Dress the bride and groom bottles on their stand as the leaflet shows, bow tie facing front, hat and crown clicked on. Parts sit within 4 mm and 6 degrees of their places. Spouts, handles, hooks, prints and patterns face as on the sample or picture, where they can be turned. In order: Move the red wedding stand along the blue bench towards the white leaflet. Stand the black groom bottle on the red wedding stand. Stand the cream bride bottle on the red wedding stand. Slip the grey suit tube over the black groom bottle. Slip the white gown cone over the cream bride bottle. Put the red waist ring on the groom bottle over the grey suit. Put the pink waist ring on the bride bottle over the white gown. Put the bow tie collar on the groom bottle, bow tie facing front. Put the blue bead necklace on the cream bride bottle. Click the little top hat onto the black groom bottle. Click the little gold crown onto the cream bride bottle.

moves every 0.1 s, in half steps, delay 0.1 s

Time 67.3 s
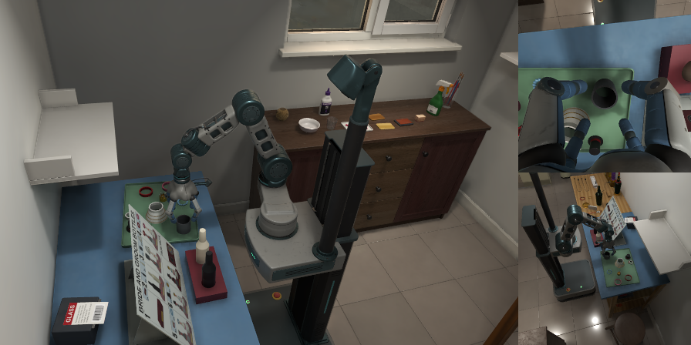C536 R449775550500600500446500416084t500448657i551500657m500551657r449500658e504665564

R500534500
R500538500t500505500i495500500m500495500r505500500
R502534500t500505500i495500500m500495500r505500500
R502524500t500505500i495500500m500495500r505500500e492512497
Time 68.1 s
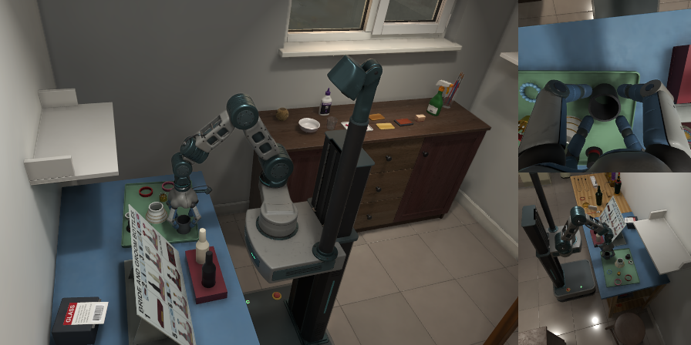C536 R449784550500600500446500416063t500459658i541500657m500541657r459500658e499668563

R500500500t500505500i495500500m500495500r505500500
Rt500505500i495500500m500495500r505500500
Rt500502500i496500500m500499500r505500500
Rt500502499i497500499m500497499r504500499
Rt500507497i490500496m500489496r511500496
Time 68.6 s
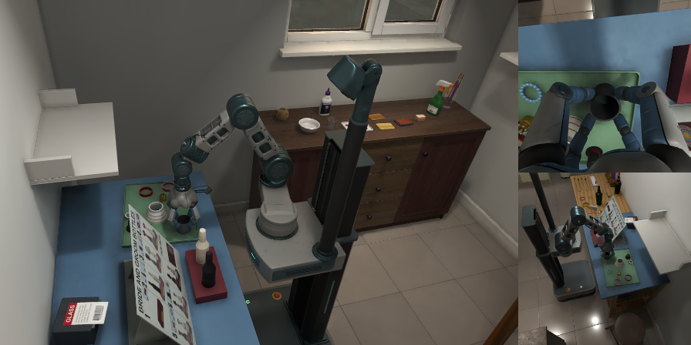C536 R449784550500600500446500416053t500465658i536500658m500537658r464500658e499668563

R500498500t500512496i483500494m500482494r517500494
R500484500t500512495i482500493m500481493r519500492
R500464500t500512496
R502438496500498500500
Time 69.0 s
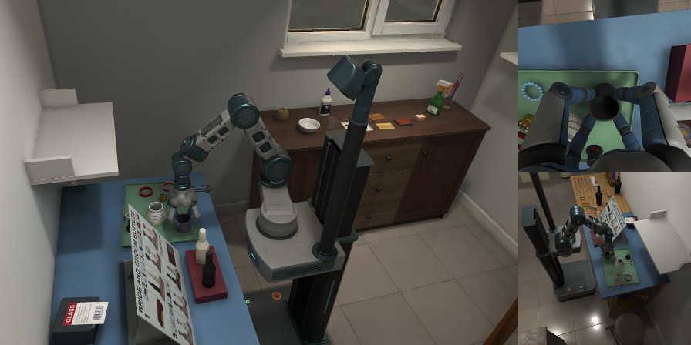C536 R449782550500600500446500416050t500466657i534500657m500535657r465500657e500668563

R503416490500494500500r518500493
R511406477500490500500
R516406464500490498500
R522412450500488498500
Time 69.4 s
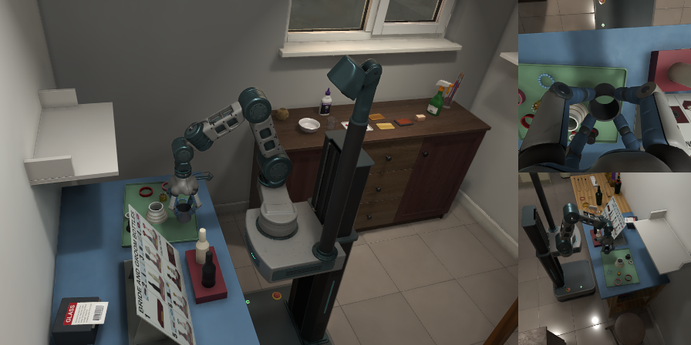C536 R451764546500600500451499413050t500466657i534500657m500535657r465500657e509663565

R525420441500486498500
R530428431500486500500
R533434425500486500500
R536442420500486498500
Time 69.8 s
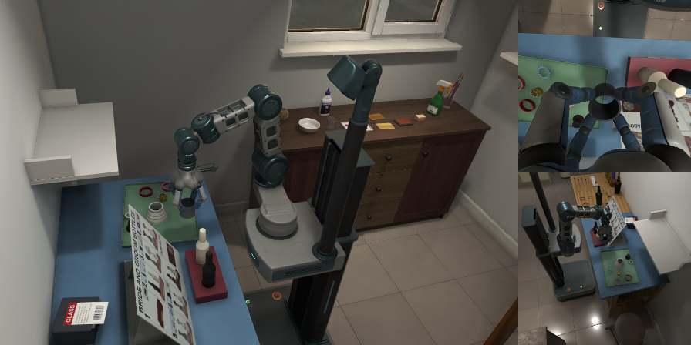C536 R457747533499600500459500409050t500466657i534500657m500535657r465500657e517659565

R538450418500484498500e502498486
R539458414500484498500
R543462411500484500500
R539470408498486500500
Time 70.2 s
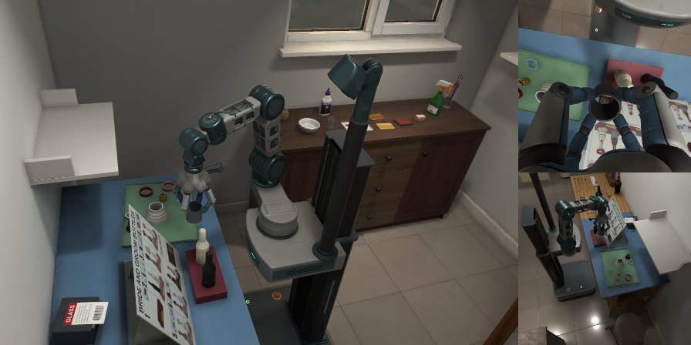C536 R465737516500600500469500405050t500466657i534500657m500535657r465500657e518658563

R540476406498486498500
R544484407500486498500
R544492407500488500500
R541504412498490500500e463502457
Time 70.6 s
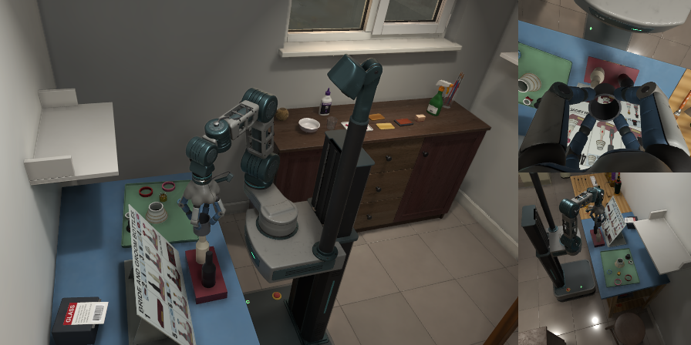C536 R474732496500600501479501402050t500466657i534500657m500535657r465500657e513659558

R536514422498490500500
R523524446
R514526471500496500500
R505516491
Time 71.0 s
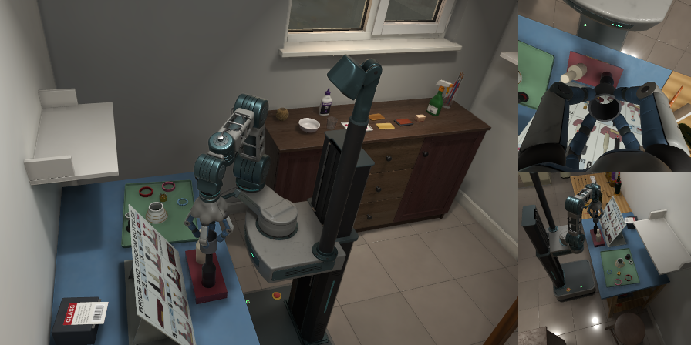C536 R480736482500600501485501401050t500466657i534500657m500535657r465500657e506659549

R500506498
hold
hold
R500516500498500498500
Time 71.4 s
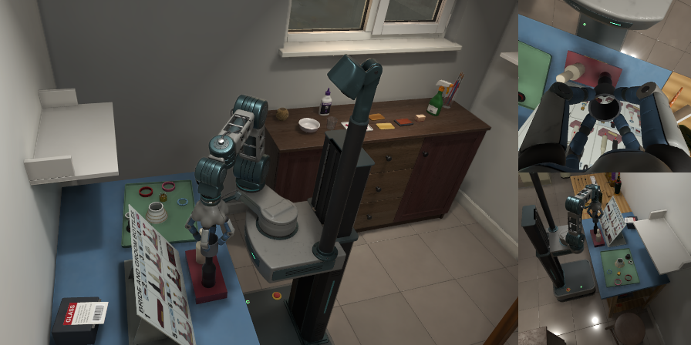C536 R481737481500600500485500401050t500466657i534500657m500535657r465500657e506660547

R500534500
R500546502
R500552500
R500556500
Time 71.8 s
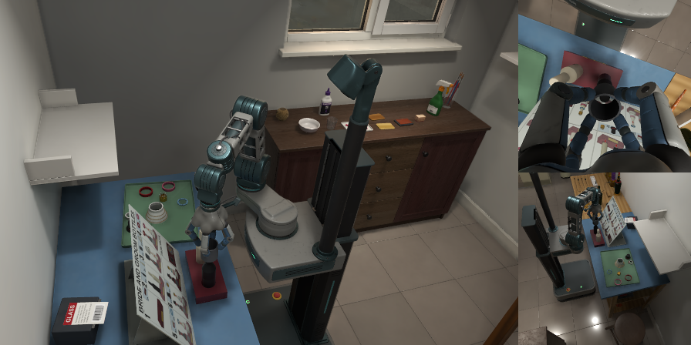C536 R481745481501600500485500401050t500466657i534500657m500535657r465500657e505660546

R500556500
R500554500
R500554500
R500554500
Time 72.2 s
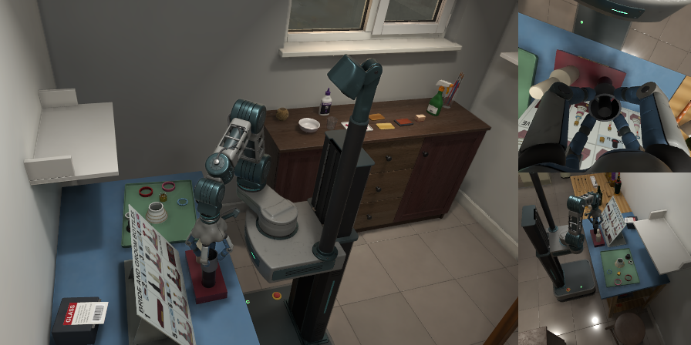C536 R481757481501600500485500401050t500466657i534500657m500535657r465500657e504661543

R500554500
R500554500
R500552500
R500544500
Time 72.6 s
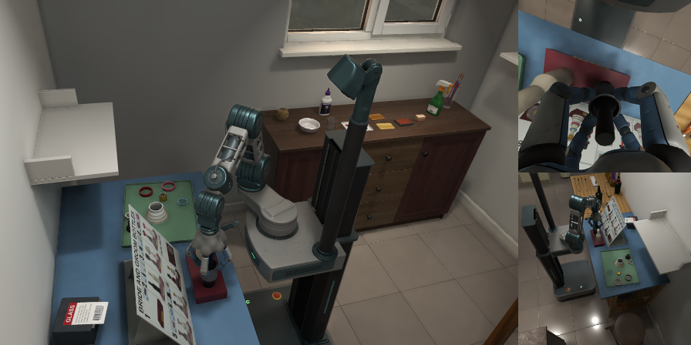C536 R481769481501600500485500401050t500466657i534500657m500535657r465500657e502663538

R500536502
R500526500
R500518500
hold
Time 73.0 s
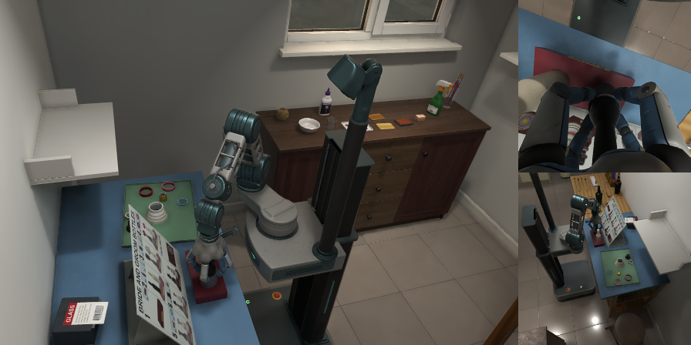C536 R481776481501600500485500401050t500466657i534500657m500535657r465500657e501665534

R500502500
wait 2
Rt500505499i491501497m500490497r509501497
Rt500501500i499500500m500501500r499500500
Rt500498500i502500500m500502500r498500500
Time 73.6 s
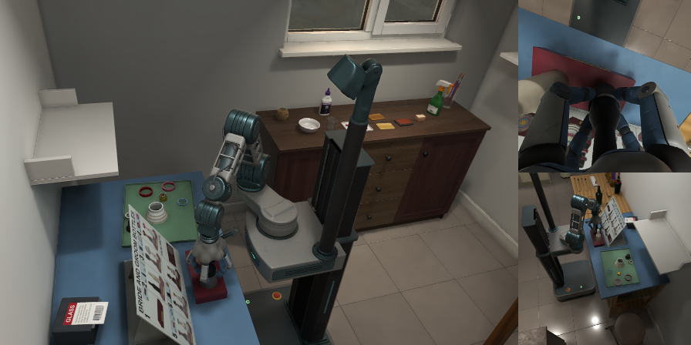C536 R481776481501600500485500401050t500466657i534500657m500535657r465500657e500666533

Rt500496500i504500500m500504500r496500500
Rt500492500i508500500m500507500r493500500
Rt500493500
Rm500504500
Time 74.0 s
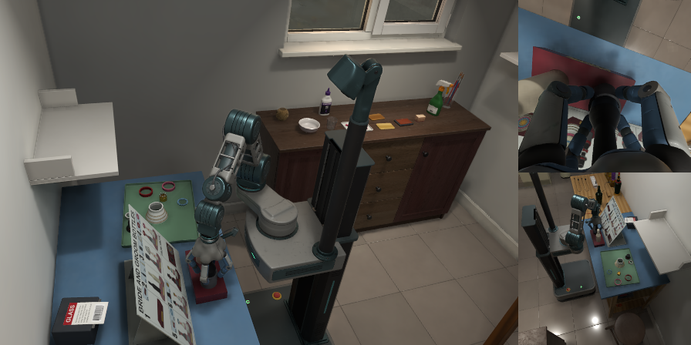C536 R481776481501600500485500401060t500461657i539500657m500540657r461500657e500666533

hold
hold
hold
R500482500t500492500i508500500m500508500r492500500
R500460500
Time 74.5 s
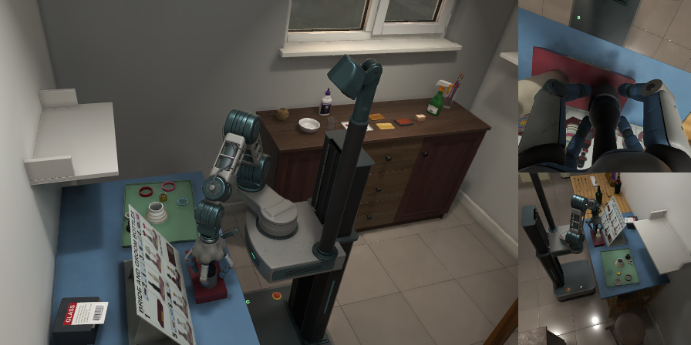C536 R481776481501600500485500401068t500456657i544500657m500544657r456500657e500666533

R500434500
R500414500
R500404500
R497406506500502500500
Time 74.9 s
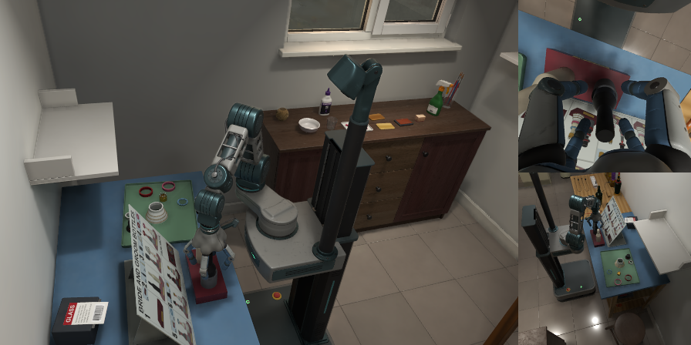C536 R481764481501600499485499401083t500449657i551500657m500551657r449500657e503662540

R483422524500506500500
R466442548502508500500
R449464568502512500500
R440482579500516500500
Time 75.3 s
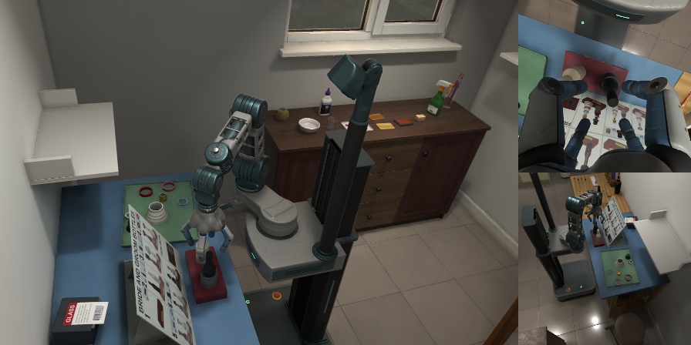C536 R477747486500600499482499402083t500449657i551500657m500551657r449500657e505659549

R437496585500518500500
R437504587502518500500
R437510587502518500500
R437516587502518500500
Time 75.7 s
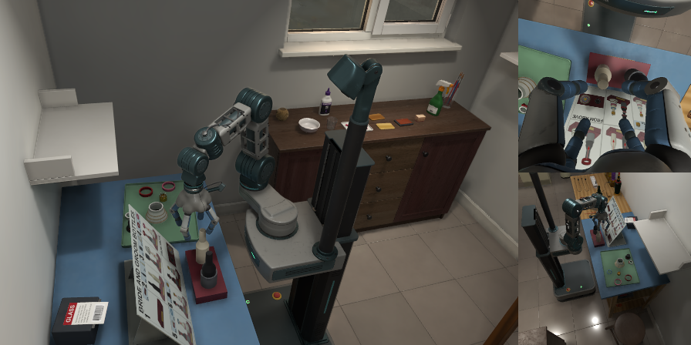C536 R464745504501600499470499405083t500449657i551500657m500551657r449500657e508658557

R439520587502520500500
R439522585502522502500
R438524583502522502500
R440526583500520502500
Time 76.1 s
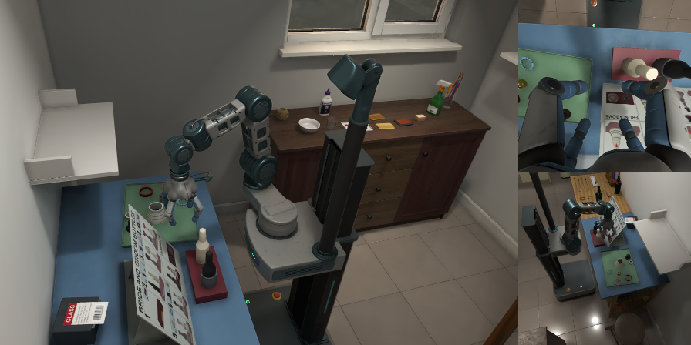C536 R451749522501600500457500410083t500449657i551500657m500551657r449500657e507659560

R440528583500520500500
R440530581502520500500e465518510
R440534581502520502500
R442538582502518502500
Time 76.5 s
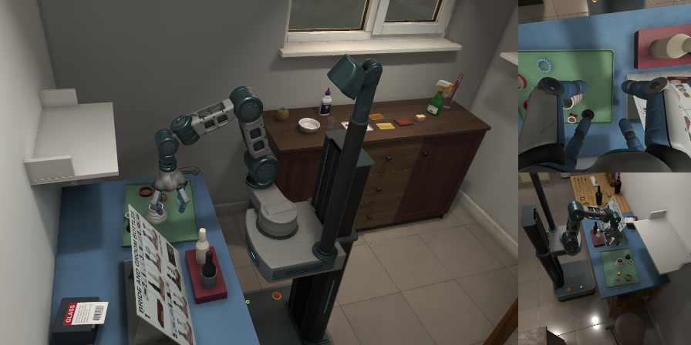C536 R438755540501600499444500417083t500449657i551500657m500551657r449500657e500661562

R442542578500518502500
R443548574500516502500
R449552570502514502500
R457554559502512502500
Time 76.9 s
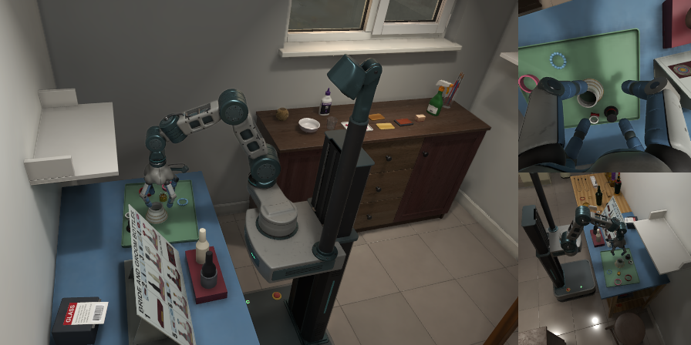C536 R426764557501600499433500425083t500449657i551500657m500551657r449500657e490666565

R471548537502510502500
R484538518
R493520505
hold
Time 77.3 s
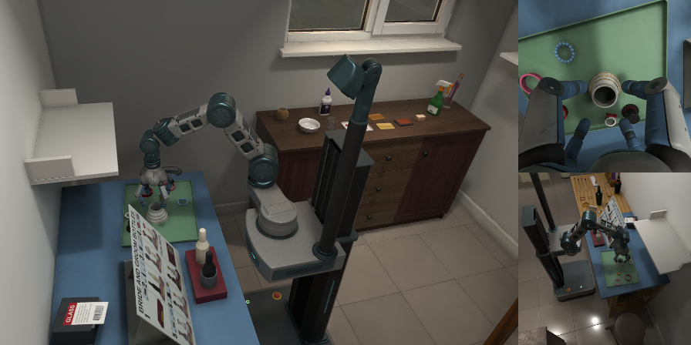C536 R419774566500600500428500430083t500449657i551500657m500551657r449500657e481672568

R502500498500500500500
hold
R500502500t500505500i495500500m500495500r505500500
R500516498
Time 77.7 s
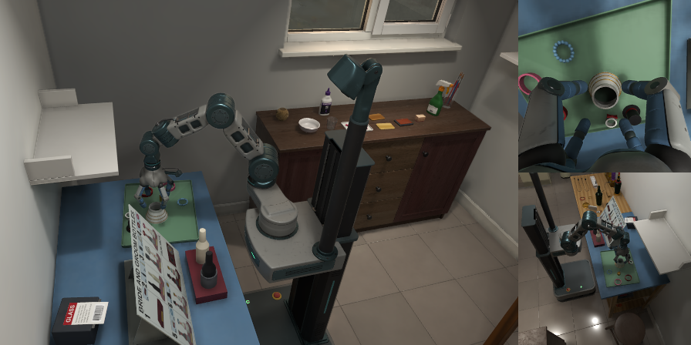C536 R419775566500600500429500430083t500449657i551500657m500551657r449500657e481672568

R500532498t500505500i495500500m500495500r505500500
R500538498t500505500i495500500m500495500r505500500e490518501
R500532500t500504500i495500500m500495500r505500500
R502522500t500505500i495500500m500495500r505500500
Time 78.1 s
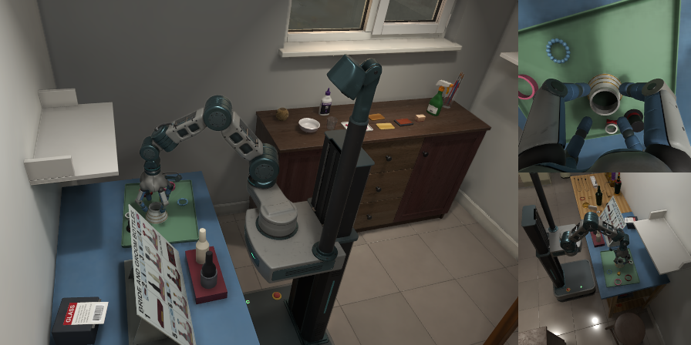C536 R419781566500600500429500430070t500456657i545500657m500545657r455500657e479674568

R500514500t500504500i495500500m500495500r505500500
R500508500t500504500i495500500m500495500r505500500
Rt500504500i495500500m500495500r505500500
Rt500504500i495500500m500495500r505500500
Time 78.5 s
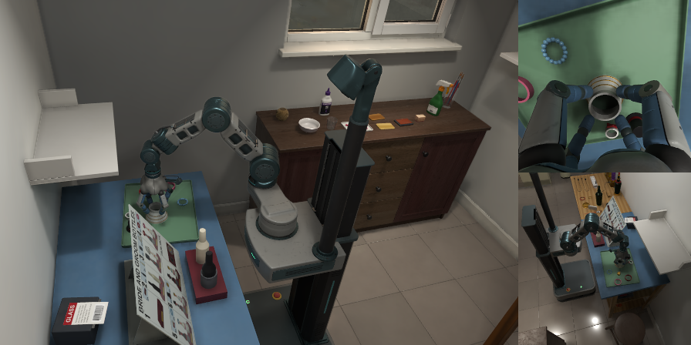C536 R419784566500600500429500430059t500461657i539500657m500539657r461500657e477676568

Rt500504500i495500500m500495500r505500500
Rt500504500i495500500m500495500r505500500
Rt500501500i497500499m500497499r503500499
Rt500506498i490500496m500490496r510500496
Rt500510496i483500493m500483493r517500493
R500496498t500511496i481500493m500481493r519500493
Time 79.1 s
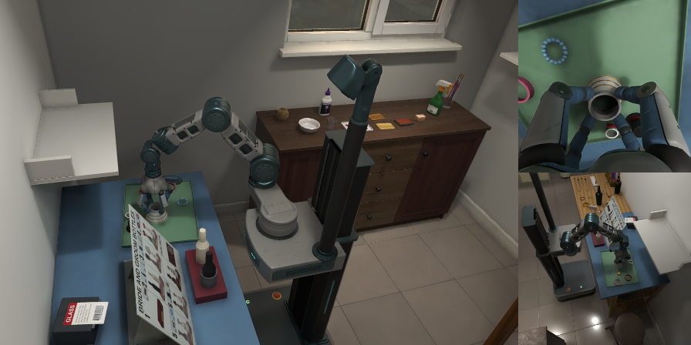C536 R419784566500600500429500430052t500465657i536500657m500535657r465500657e477676568

R500480498r518500493
R502460496
R514438488500498500500
R526420471500494500500
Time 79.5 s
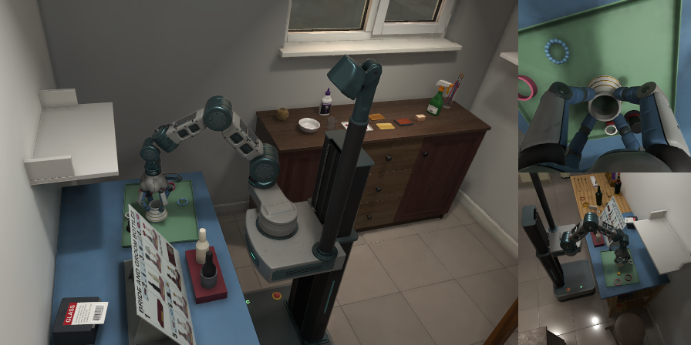C536 R420780566500600500429500430050t500466657i534500657m500534657r466500657e479674568

R540416452500490500500
R551424442500490498500
R558432435500488498500
R561436431500488498500
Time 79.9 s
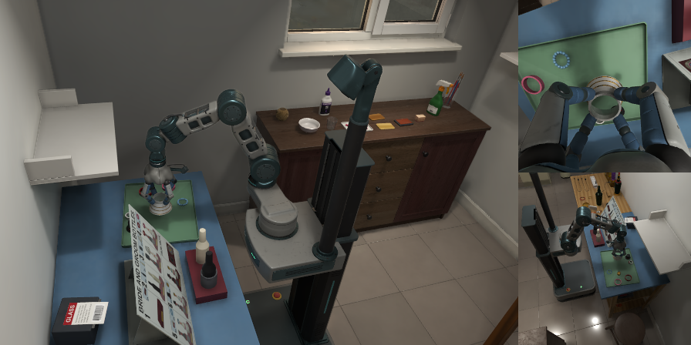C536 R427763557499600500433500426050t500466657i534500657m500534657r466500657e492666565

R563440429500486498500
R563444427500486498500
R565446425498486498500
R566450423498486498500
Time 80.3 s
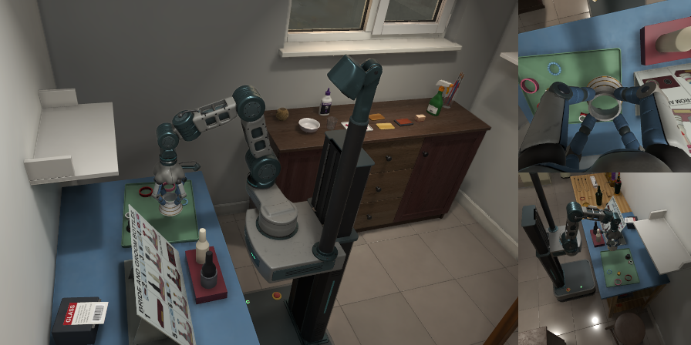C536 R440750542499600501440500420050t500466657i534500657m500534657r466500657e505660563

R568452424500486498500
R568456422500486498500
R568460420498486498500
R570466420498488498500
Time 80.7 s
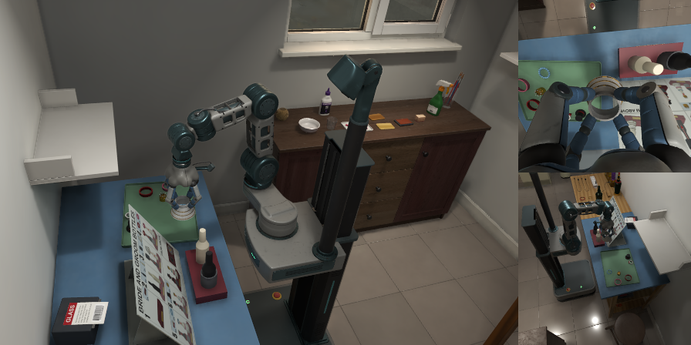C536 R455740526499600501448500414050t500466657i534500657m500534657r466500657e514658564

R568476420500490498500e504500497
R563488425500490498500
R549506445
R526520469498496500500
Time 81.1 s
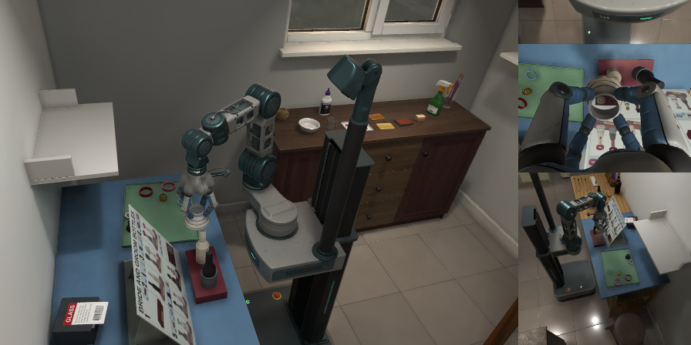C536 R469734510500600501455500411050t500466657i534500657m500534657r466500657e515658564

R510516487
R505506495
hold
hold
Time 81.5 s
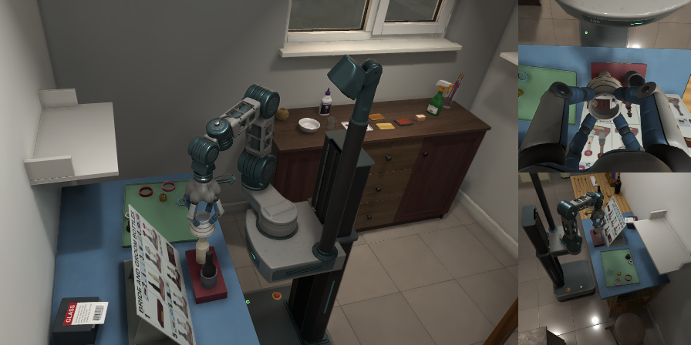C536 R472737506499600500457500410050t500466657i534500657m500534657r466500657e514658563

R498516500
R500532500
R500546500
R500552500498500502500
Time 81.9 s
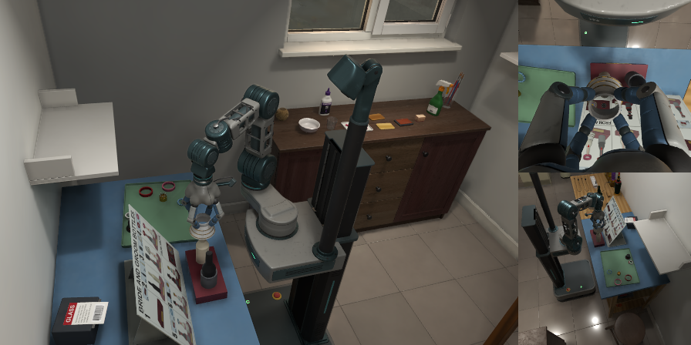C536 R472741506500600500457500410050t500466657i534500657m500534657r466500657e514658562

R500554500
R500554500
R500554500
R500556500
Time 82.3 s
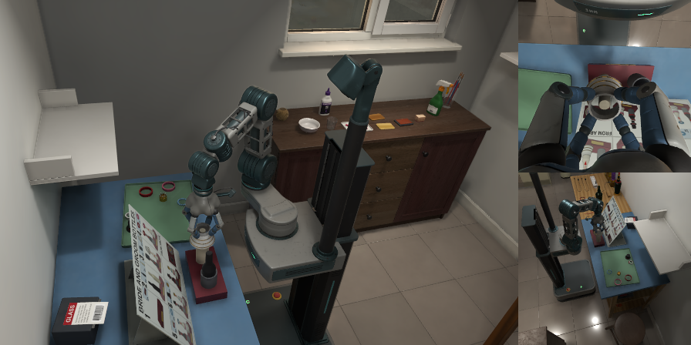C536 R472752506499600499457499410050t500466657i534500657m500534657r466500657e512658560

R500556500
R500554500
R500554502
R502552502
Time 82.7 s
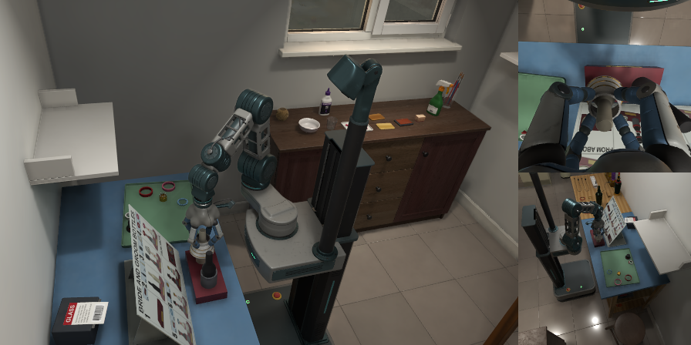C536 R472764506499600499457499410050t500466657i534500657m500534657r466500657e508659555

R500544500
R500536500
R500526500
R500516500
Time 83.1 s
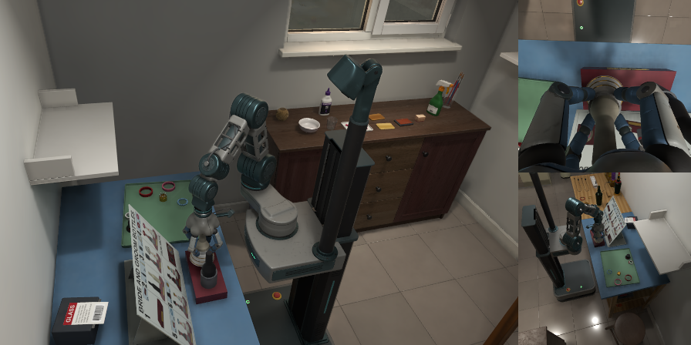C536 R472774506499600499457499410050t500466657i535500657m500534657r466500657e505661550

R500508500
hold
hold
Rt500508497i487500495m500487495r513500495
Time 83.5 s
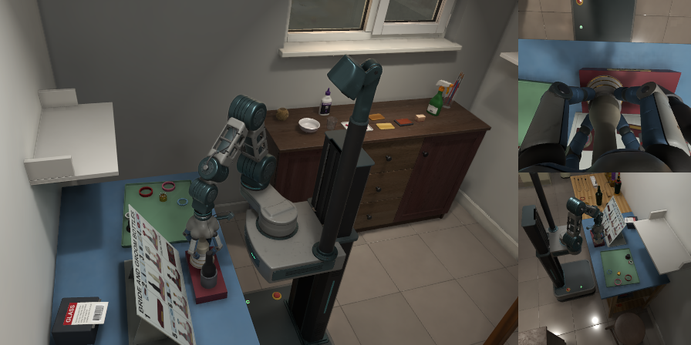C536 R472776506499600499457499410050t500466657i535500657m500534657r466500657e504661549

Rt500503499i495500499m500495499r504500499
Rt500499500i501500500m500501500r499500500
Rt500497500i503500500m500503500r497500500
Rt500495500i505500500m500505500r495500500
Rt500493500i507500500m500507500r493500500
